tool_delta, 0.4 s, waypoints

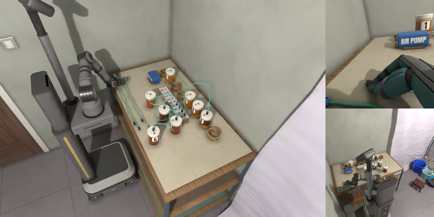R -340 1166 1457, -16 58 80, 97 -6 24, 2, tips 16 29 105, 13 48 107, 5 38 52. Base. Camera 1187, 0 73 68, 100 0 0

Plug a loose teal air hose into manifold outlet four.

R567531453498486497498t499513496i503484494m500500500
